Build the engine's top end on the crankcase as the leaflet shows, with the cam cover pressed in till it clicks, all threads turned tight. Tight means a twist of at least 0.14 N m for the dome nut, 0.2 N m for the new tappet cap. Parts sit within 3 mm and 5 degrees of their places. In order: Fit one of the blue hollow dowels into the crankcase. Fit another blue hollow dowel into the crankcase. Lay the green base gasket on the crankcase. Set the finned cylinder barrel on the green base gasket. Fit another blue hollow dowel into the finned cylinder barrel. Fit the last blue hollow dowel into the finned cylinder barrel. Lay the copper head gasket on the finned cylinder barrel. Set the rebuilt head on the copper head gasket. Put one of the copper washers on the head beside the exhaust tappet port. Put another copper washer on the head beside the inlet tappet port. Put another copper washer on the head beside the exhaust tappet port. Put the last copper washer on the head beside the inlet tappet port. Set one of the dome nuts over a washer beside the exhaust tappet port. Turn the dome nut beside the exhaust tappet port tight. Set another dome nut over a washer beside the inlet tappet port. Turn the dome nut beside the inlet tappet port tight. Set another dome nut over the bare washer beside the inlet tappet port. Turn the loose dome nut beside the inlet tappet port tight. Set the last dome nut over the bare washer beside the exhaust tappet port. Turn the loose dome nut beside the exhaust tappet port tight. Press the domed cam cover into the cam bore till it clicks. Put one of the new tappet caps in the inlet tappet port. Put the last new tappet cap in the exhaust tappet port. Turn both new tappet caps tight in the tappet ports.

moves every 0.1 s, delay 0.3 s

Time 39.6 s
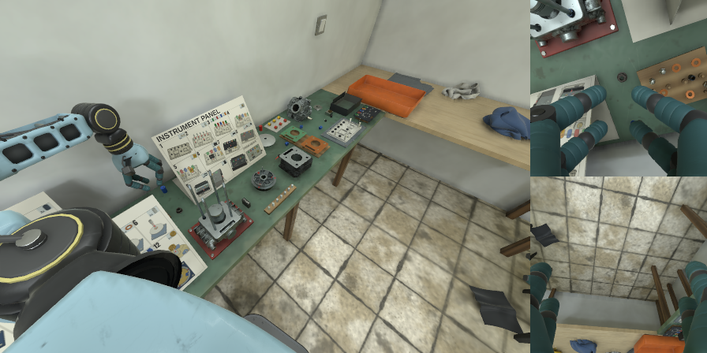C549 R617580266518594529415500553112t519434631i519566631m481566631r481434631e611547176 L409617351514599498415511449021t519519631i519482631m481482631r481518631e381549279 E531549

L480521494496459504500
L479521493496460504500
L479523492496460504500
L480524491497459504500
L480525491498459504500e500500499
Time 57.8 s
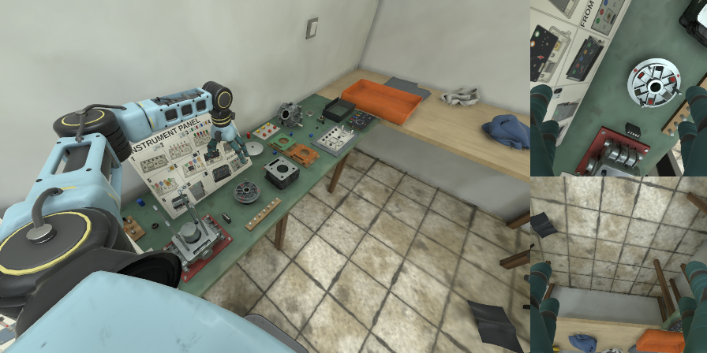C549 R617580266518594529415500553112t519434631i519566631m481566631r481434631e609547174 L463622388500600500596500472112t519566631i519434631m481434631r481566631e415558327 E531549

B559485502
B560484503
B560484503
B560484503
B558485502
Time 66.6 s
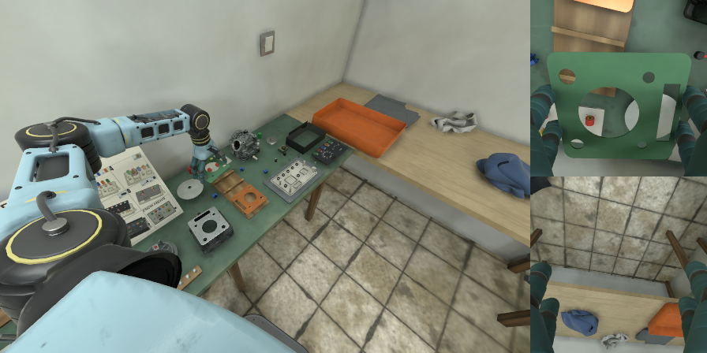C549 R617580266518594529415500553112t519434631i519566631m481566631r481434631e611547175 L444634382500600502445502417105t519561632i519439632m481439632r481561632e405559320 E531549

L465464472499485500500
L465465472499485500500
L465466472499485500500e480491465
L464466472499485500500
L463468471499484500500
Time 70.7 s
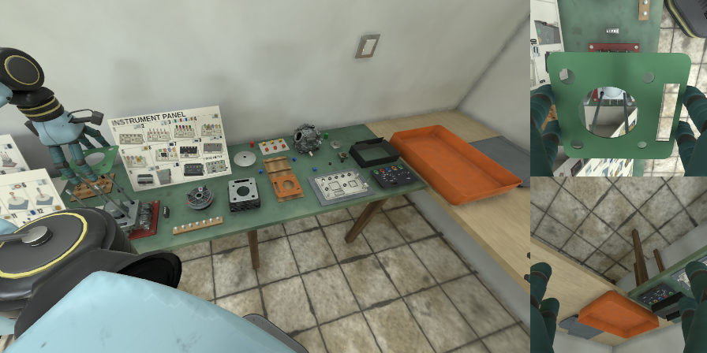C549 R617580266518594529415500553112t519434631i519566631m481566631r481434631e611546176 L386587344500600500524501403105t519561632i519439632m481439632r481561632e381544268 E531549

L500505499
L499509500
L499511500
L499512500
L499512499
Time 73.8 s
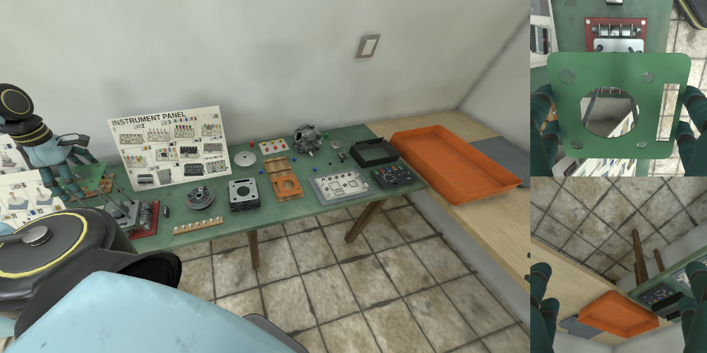C549 R617580266518594529415500553112t519434631i519566631m481566631r481434631e611547176 L370601342500600500525500403105t519561632i519439632m481439632r481561632e381545266 E531549

L501504499
L500507499
L500509499500501500500
L500510499
L501510499
L500508499
L500506499
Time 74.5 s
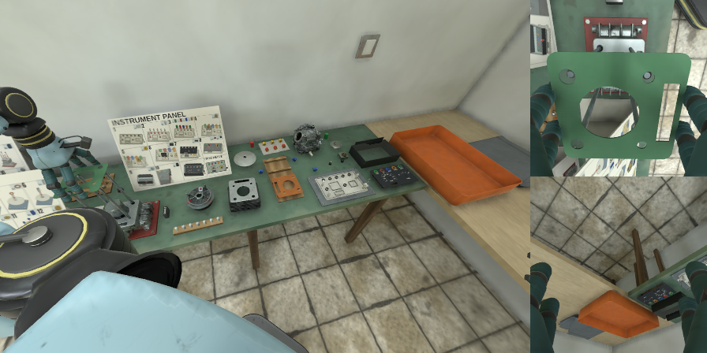C549 R617580266518594529415500553112t519434631i519566631m481566631r481434631e611547176 L370603342500600500525500403105t519561632i519439632m481439632r481561632e381545266 E531549

hold
hold
hold
L500504499e500504499
L500509499e500505500
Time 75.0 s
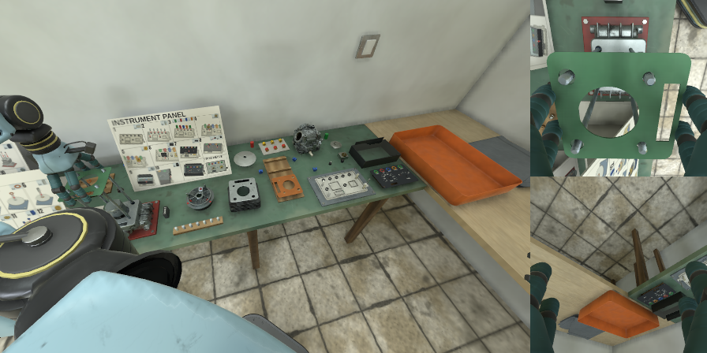C549 R617580266518594529415500553112t519434631i519566631m481566631r481434631e611547176 L370607342500600500524500403105t519561632i519439632m481439632r481561632e380545266 E531549

L500518499i500513502m500515503e499507503
L500525499
L500532499
L500535499
L500535499
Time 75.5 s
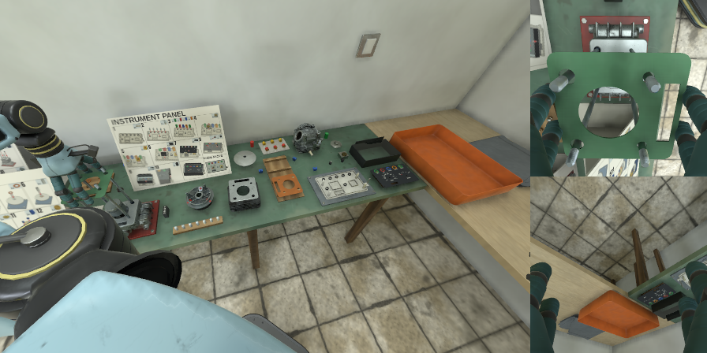C549 R617579266518594529415500553112t519434631i519566631m481566631r481434631e611547176 L370611342500600500524500403105t519561632i519439632m481439632r481561632e380547266 E531549

L501535499
L500536499
L500536499
L500536499
L500535499e501510509
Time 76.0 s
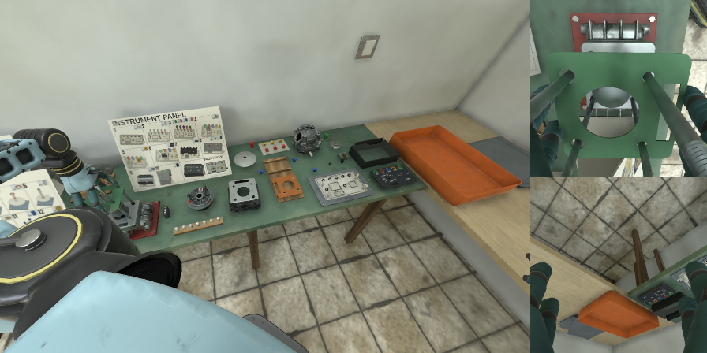C549 R617580266518594529415500553112t519434631i519566631m481566631r481434631e611547176 L370628342500600500524500403105t519561632i519439631m481439632r481561632e380550269 E531549

L500531499
L500526498
L500519499
L500514499
L500509499
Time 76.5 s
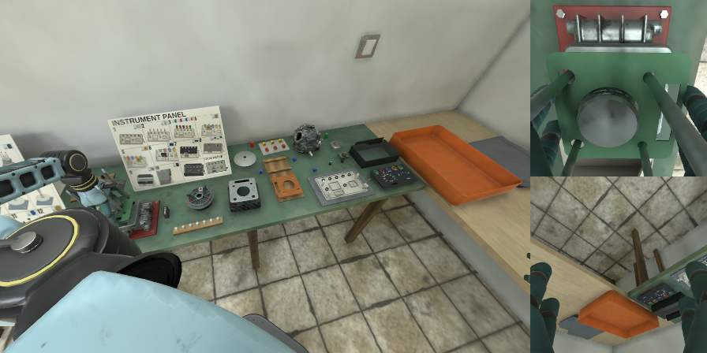C549 R617580266518594529415500553112t519434631i519566631m481566631r481434631e611547176 L370643342500600500524500403105t519561632i519439631m481439632r481561632e381553274 E531549

L500505499
L500502499
hold
hold
Lt500494502i500510503m500511503r500490503
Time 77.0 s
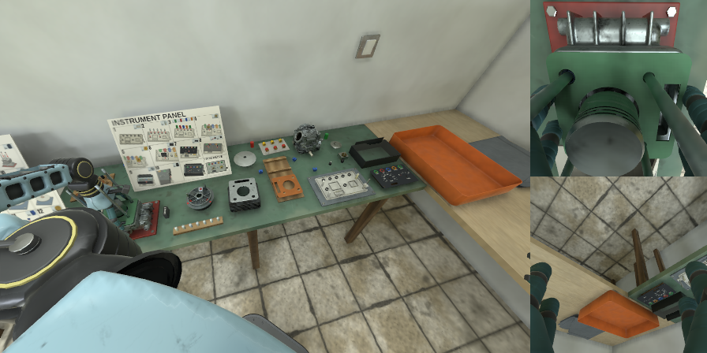C549 R617580266518594529415500553112t519434631i519566631m481566631r481434631e611547176 L370649342500600500524500403105t519561632i519439631m481439632r481561632e381555276 E531549

Lt500498501i500503501m500504501r500497501
Lt500501500i500499500m500499500r500501500
Lt500503500i500497500m500497500r500503500
Lt500503500i500497500
hold
Li500498500m500499500r500501500
L500497500t500501500m500499500r500501500
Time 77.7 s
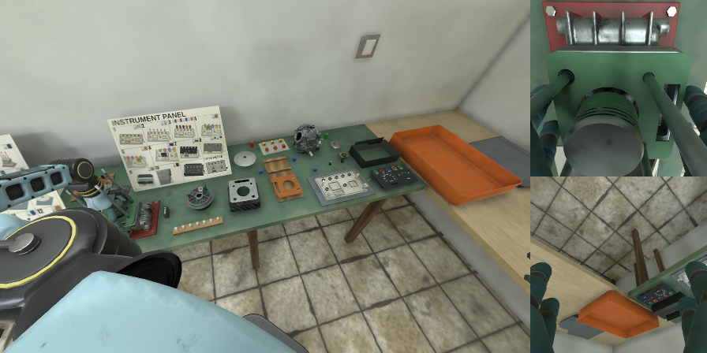C549 R617580266518594529415500553112t519434631i519566631m481566631r481434631e611547176 L370649341500600500524500403110t519563632i519436631m481436631r481563632e381555276 E531549

L500493500r500501499
L500484500r500501499
L500473500
L501461499t500501500m500499500r500501500
L501451499e498492483
L501445499
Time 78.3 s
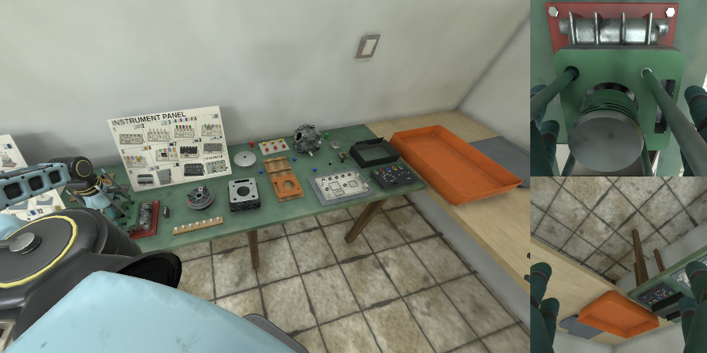C549 R617580266518594529415500553112t519434631i519566631m481566631r481434631e611547176 L370646342500600500524500403112t519565632i519434631m481435631r481565631e381554275 E531549

L500442499
L500441499
L500440499
L501442500
L500446499e501492497
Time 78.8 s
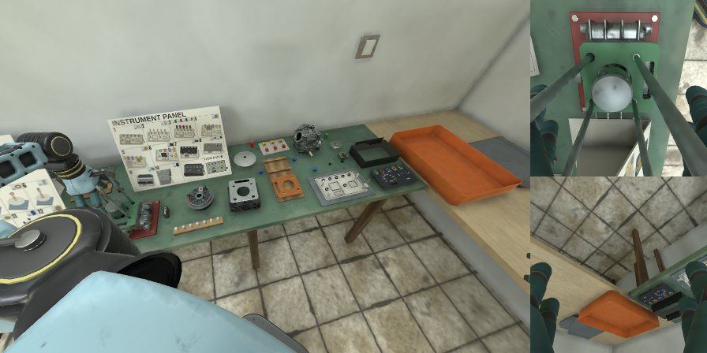C549 R617580266518594529415500553112t519434631i519566631m481566631r481434631e611547176 L370623342499600501524501403112t519566632i519434631m481434631r481566631e380549267 E531549

L501457499e500497501
L500469499e500498502
L500483500
hold
hold
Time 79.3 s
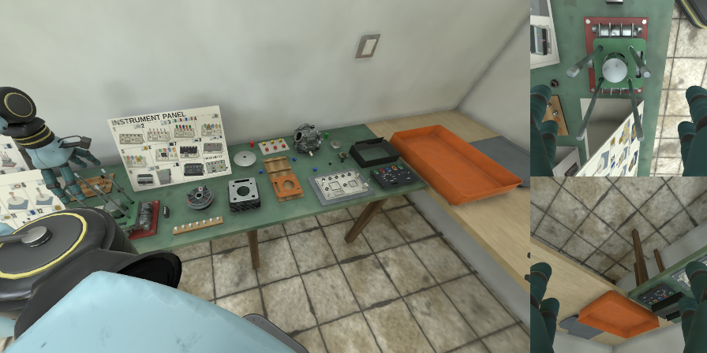C549 R617580266518594529415500553112t519434631i519566631m481566631r481434631e611546176 L370600342500600501524501403112t519566632i519434631m481433631r481566631e380545266 E531549

hold
L504498500500503500500t500494500i500506500m500506500r500494500
L509497502500507500500t500488500i500512500m500512500r500488500
L516495505500514500500i500512500
L523494508499520500500t500490499i500511500m500510499r500489499
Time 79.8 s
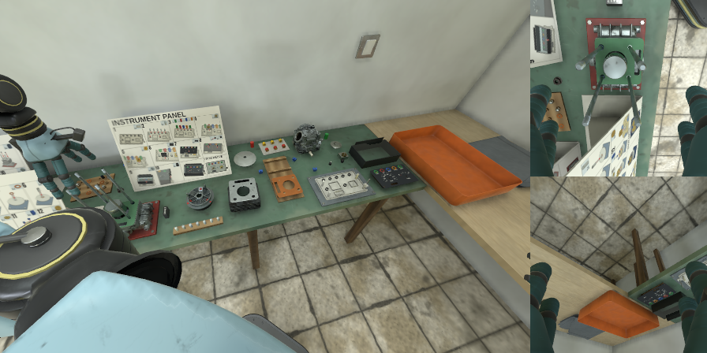C549 R617580266518594529415500553112t519434631i519566631m481566631r481434631e611547176 L370597342500600500524500403112t519566632i519434631m481434631r481566631e381545266 E531549

L532493511499528500500t500490499i500511499m500510499r500490499
L539494513499533500500t500490500i500512500m500511500r500489500
L545497515499538500500t500488500i500512500m500512500r500488500
L548500516499540500500t500488500i500512500m500512500r500488500
L549504516499541499500t500499500i500503500m500502500r500497500
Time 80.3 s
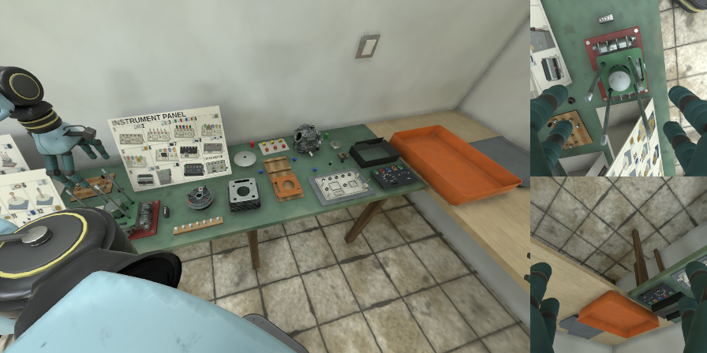C549 R617580266518594529415500553112t519434631i519566631m481566631r481434631e611547176 L379595345499600499495499400083t519549631i519450631m481449631r481550631e381545268 E531549

L548508516499541499500t500495500i500509500m500508500r500491500e503506527
L547513516499541498500t500499500i500501500m500501500r500499500e504507528
L547516516499541498500t500494500i500507500m500507500r500493500e506507531
L546519516499541498500t500498500i500501500m500502500r500499500
L546520516500541498500t500497499i500506499m500506499r500494499
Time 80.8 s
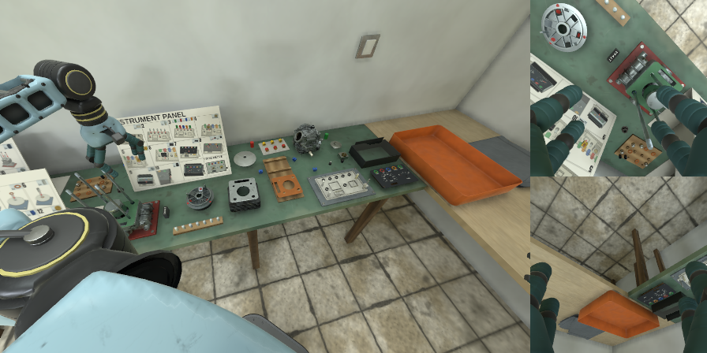C549 R617580266518594529415500553112t519434631i519566631m481566631r481434631e611547176 L401596352499600498438498422061t519539631i519462631m481460631r481538631e381545278 E531549

L546521516500541498500t500501500i500499500m500501500r500501500
L546522516500541498500t500501500
L546523515500541498500t500501500m500498500
L546524515500541498500m500499500
L546524515501541498500
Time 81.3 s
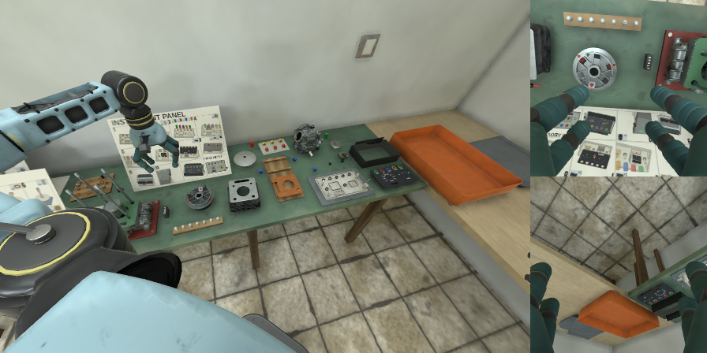C549 R617580266518594529415500553112t519434631i519566631m481566631r481434631e611547176 L422605360499600497403499475053t519535631i519466631m481465631r481534631e385548293 E531549

L546525516501541498500
L546525516501541498500
L546526516500541498500
L546527516500541498500
L546529516501540498500e534513530
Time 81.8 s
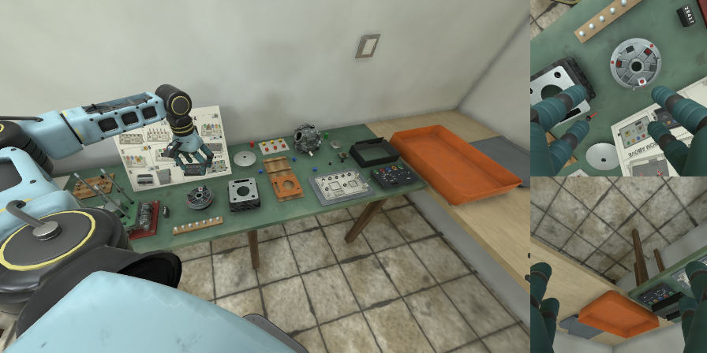C549 R617580266518594529415500553112t519434631i519566631m481566631r481434631e611547176 L442616367500600496408501538055t519536631i519464631m481464631r481536631e393552308 E531549

L545531515501540497500e536512528
L543532515501538497500
L537530513501533498500
L531526511501527499500
L521520508501520499500
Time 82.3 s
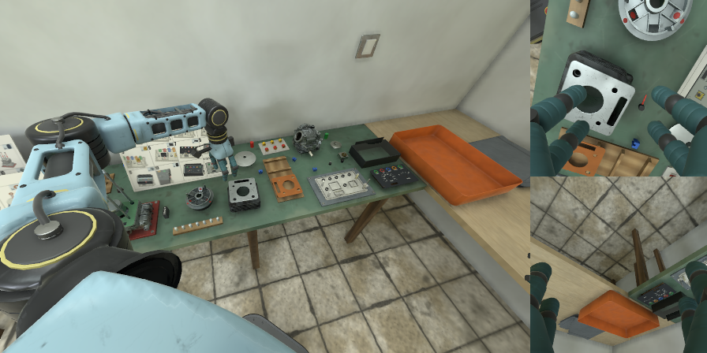C549 R617580266518594529415500553112t519434631i519566631m481566631r481434631e611547175 L463630374501600495448505585055t519536631i519464631m481464631r481536631e408558323 E531549

L514515505501513499500
L506508502501507499500
L502503500
L500500500
hold
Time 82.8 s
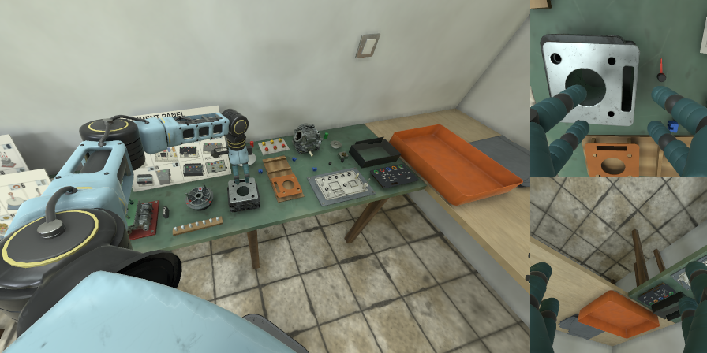C549 R617580266518594529415500553112t519434631i519566631m481566631r481434631e610547175 L475640378501600495481505598055t519536631i519464631m481464631r481536631e421563329 E531549

hold
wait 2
L498504498
L497510497
L496518496499499500500
L496524496
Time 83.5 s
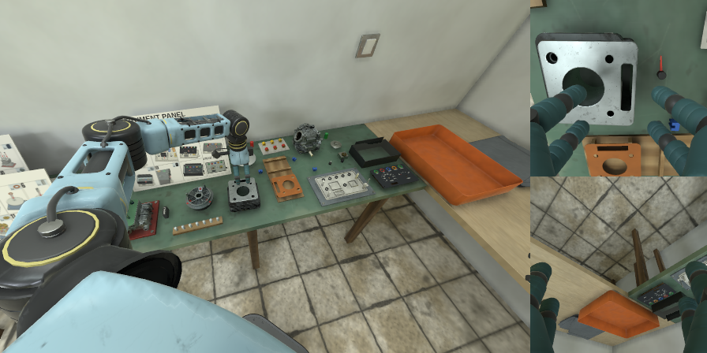C549 R617580266518594529415500553112t519434631i519566631m481566631r481434631e611547175 L475640379501600495483505598055t519536631i519464631m481464631r481536631e422564330 E531549

L497526496
L498524498
L499517499
L500511499
hold
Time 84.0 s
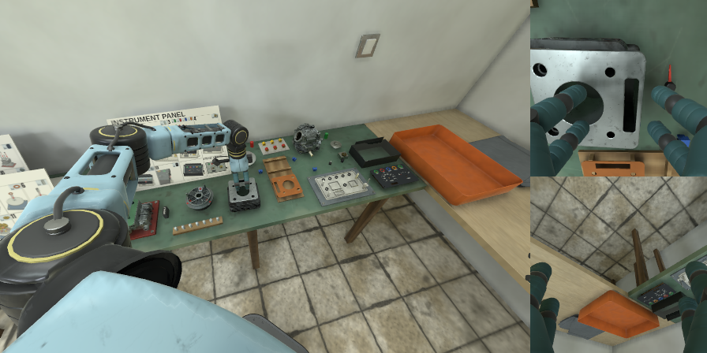C549 R617580266518594529415500553112t519434631i519566631m481566631r481434631e611547175 L474649377501600494482506598055t519536631i519464631m481464631r481536631e423567329 E531549

L499502499
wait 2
Lt500488500i500512500m500512500r500488500
hold
Lt500489500i500512500m500512500r500488500
Lt500491497i500516496m500516496r500485496
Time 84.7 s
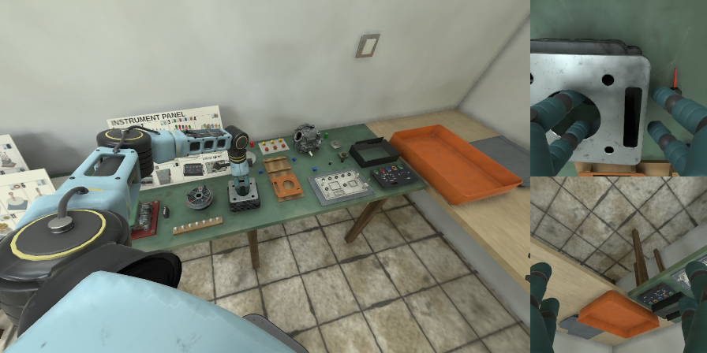C549 R617580266518594529415500553112t519434631i519566631m481566631r481434631e610547175 L474653378501600494482506598055t519536631i519464631m481464631r481536631e424569329 E531549

Lt500476491i500538484m500538484r500464484
Lt500464481i500553466m500553466r500449466
Lt500463482i500553465m500553465r500448466
Lr500449466
Lt500465483r500450467
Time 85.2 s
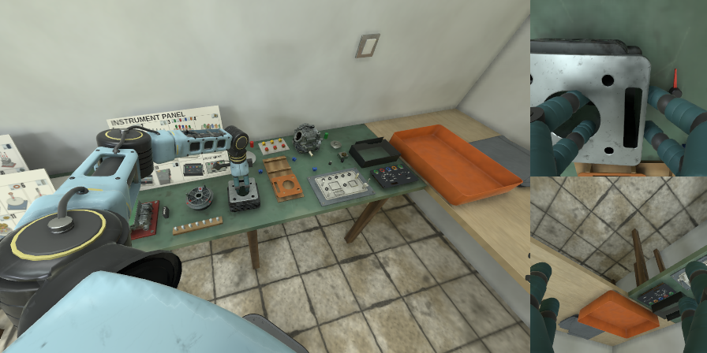C549 R617580266518594529415500553112t519434631i519566631m481566631r481434631e610547175 L474654377501600494482506598041t519528630i519471631m481471631r481528631e424569329 E531549

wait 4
L499498499
hold
hold
L499497499
L499495499
L499492499
L499489499
L500488499
L501489498
hold
L501491498
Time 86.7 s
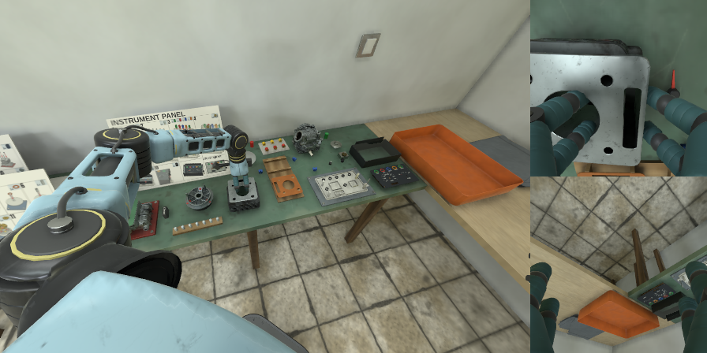C549 R617580265518594529415500553112t519434631i519566631m481566631r481434631e611547175 L473653377501600495482505598040t519527630i519471631m481471631r481527631e423568328 E531549

hold
L500493499
hold
L499495498498500499500
L500494498
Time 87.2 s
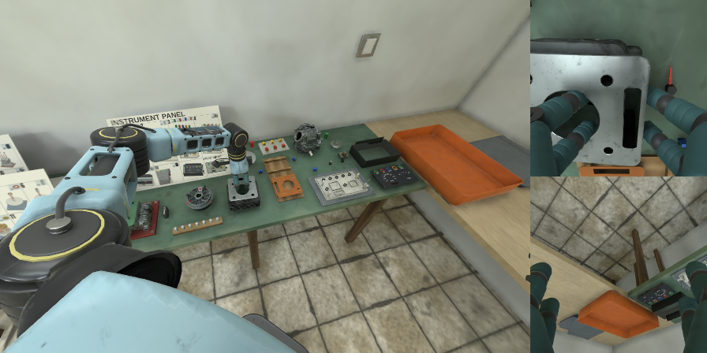C549 R617580265518594529415500553112t519434631i519566631m481566631r481434631e611547175 L474650377501600495482505598040t519527630i519471631m481471631r481527631e423567328 E531549

L500492498
L499488498499499500500
L498483498499498500500
L496478497499495500500
L495473497499492500500
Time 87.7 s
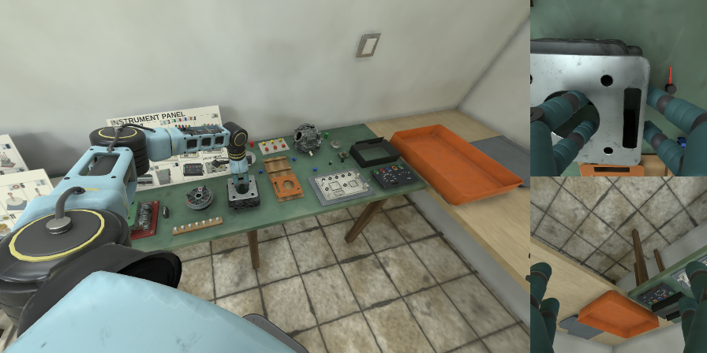C549 R617580265518594529415500553112t519434631i519566631m481566631r481434631e611547175 L474650377501600495482505598040t519527630i519471631m481471631r481527631e422567328 E531549

L492468497499488501500
L489464496499485501500
L485461495499481501500e485483495
L482459495499478501500
L479460495499475501500
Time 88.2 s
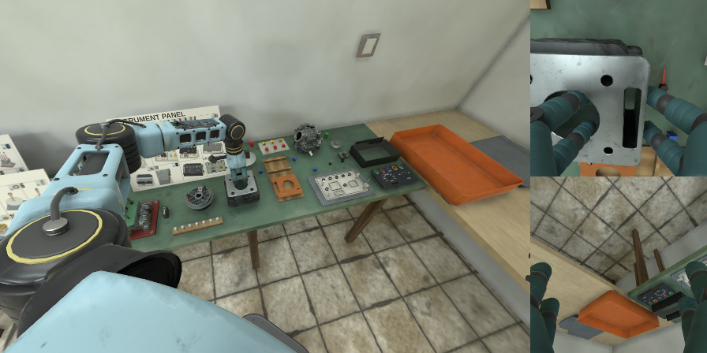C549 R617580265518594529415500553112t519434631i519566631m481566631r481434631e611547175 L472642377501600495473505596040t519527630i519471631m481471631r481527631e419564327 E531549

L477461494499473501500
L475463493499472501500
L473464493499471501500
L471466493499471501500
L471467493500471501500
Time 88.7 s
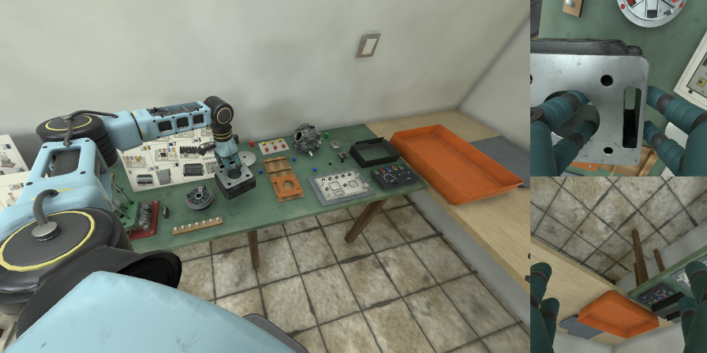C549 R617580265518594529415500553112t519434631i519566631m481566631r481434631e611547175 L464626375500600497442503581040t519527630i519471631m481471631r481527631e410558323 E531549

L470469493500472500500
L470470493500472500500
L470471493500471500500
L470472492500471500500t500466484
L470473493501471500500
